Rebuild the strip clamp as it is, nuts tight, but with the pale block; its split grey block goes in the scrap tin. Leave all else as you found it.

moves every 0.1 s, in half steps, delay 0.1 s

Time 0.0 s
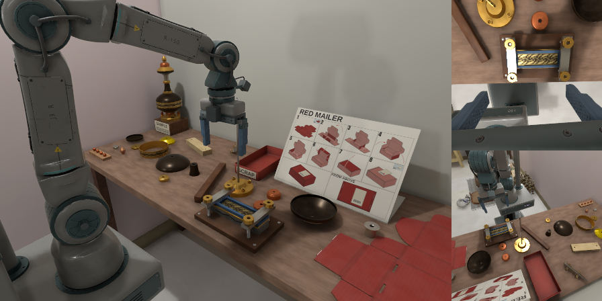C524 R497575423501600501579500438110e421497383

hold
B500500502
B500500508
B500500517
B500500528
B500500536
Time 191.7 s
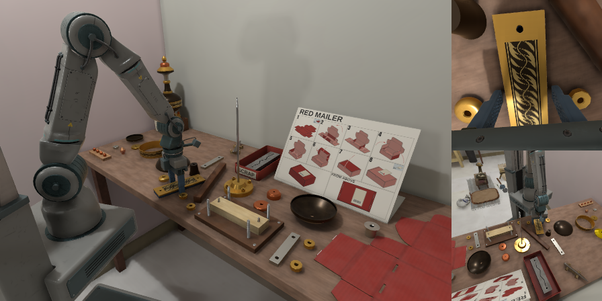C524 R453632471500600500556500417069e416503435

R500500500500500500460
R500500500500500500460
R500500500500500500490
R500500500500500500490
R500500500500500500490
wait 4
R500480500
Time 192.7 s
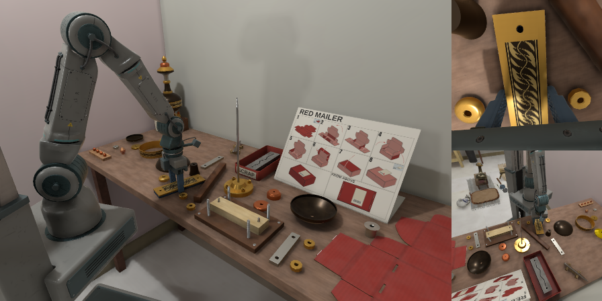C524 R453632471500600500556500417055e416503435

R500456500
R502424499500506500500
R506402493500516500500
R526406476500530500500
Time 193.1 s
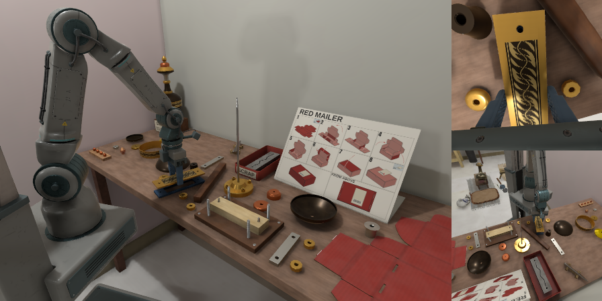C524 R453622471500600500553500415055e410500432

R549424453500544500500
R569456434500552500500
R578478424501554498500
R578494422501554498500
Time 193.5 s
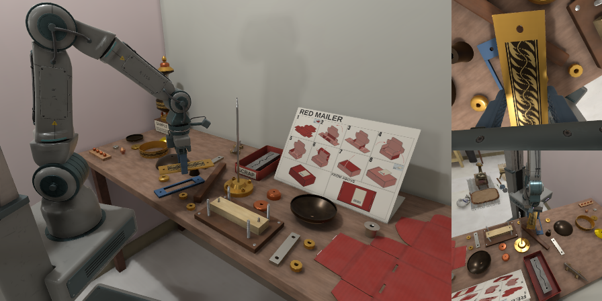C524 R463609461499600500526500403055e401498428

R581498421500554500500
R581498421498554499500
R581498421498554499500
R578498422499554498500e552516479
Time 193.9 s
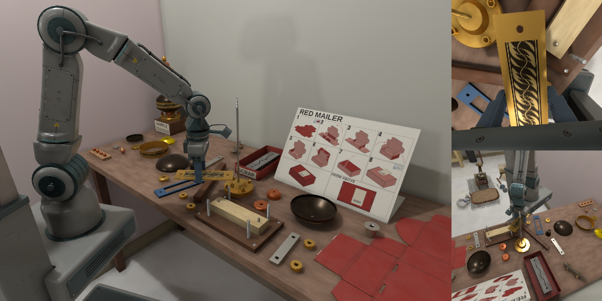C524 R480609446499600500488500401055e410500426

R579498420501554498500
R579498420501554498500
R577504426500552500500
R563524441498546499500
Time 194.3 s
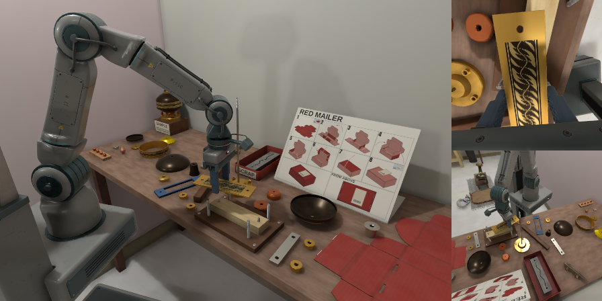C524 R496609430500600501451500413055e421503422

R543542458498538499500
R521546479499522498500
R506536493
R498518499
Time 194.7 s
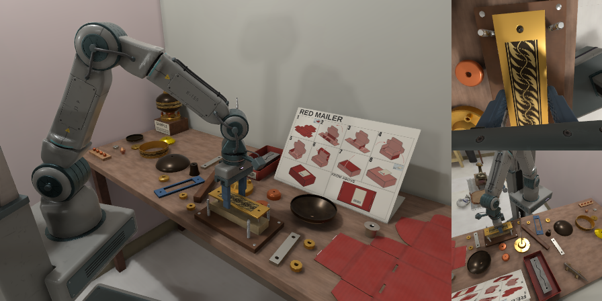C524 R504617422500600500433500426055e431509421

hold
hold
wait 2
R500508500
R502520501
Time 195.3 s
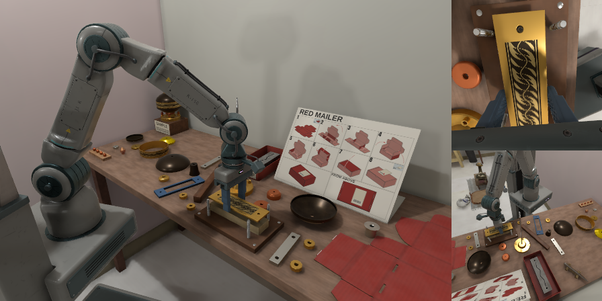C524 R504619422500600500433500425055e432509421

R502526501
R500520500
R498512499500500500500
hold
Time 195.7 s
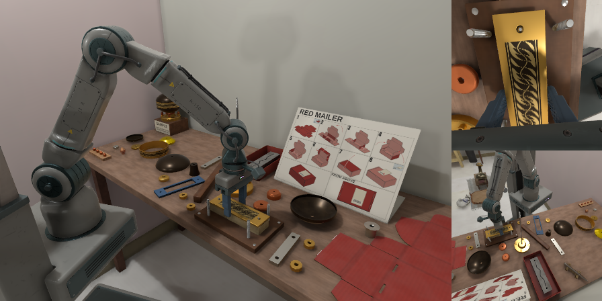C524 R504624422500600500433500425055e435511421

hold
R500506500500500500513
hold
R500500500
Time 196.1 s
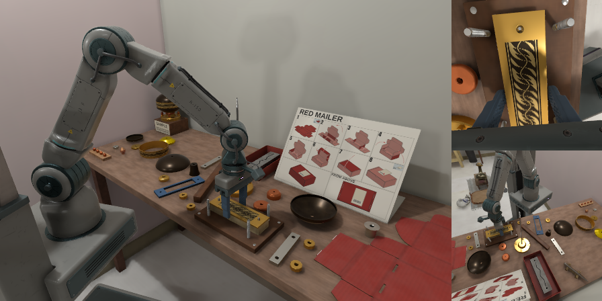C524 R504624422500600500433500425068e435511421

R498476501500494500500
R495454505500486500495
R477434523500470500500
R456428544500456500500
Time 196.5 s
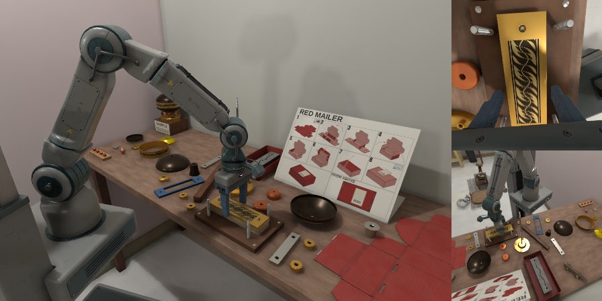C524 R504621423500600500437500423063e433510421

R433444566500446500500
R422468578499446502500
R416488582499446502500
R416496584500446500500
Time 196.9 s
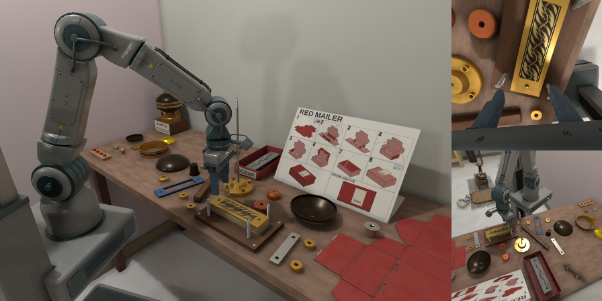C524 R494610432501600500462500408063e419503423

R414500584502446501500
R414500584502446501500
R414500582499446502500
R416502582499446502500
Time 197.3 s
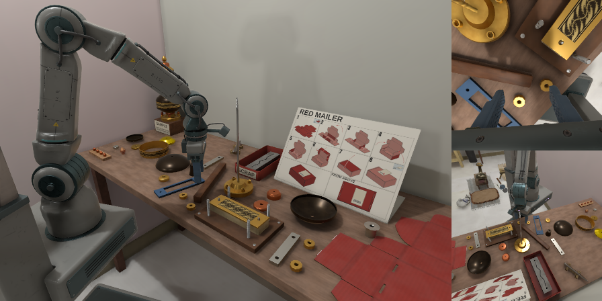C524 R475609451500600500503500400063e407499427

R418512583499446502500
R424528576502446501500
R442554556502452501500
R466572532502462501500e551512512
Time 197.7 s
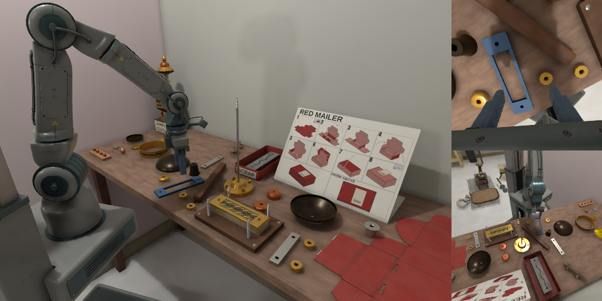C524 R458612467500600500540500408063e400498429

R485568515499478502500
R497548503
R499524502
hold
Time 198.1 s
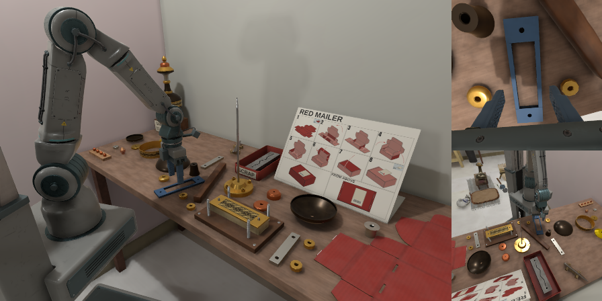C524 R453623471500600500556500417063e410500432

hold
hold
hold
R500518500
R500534500
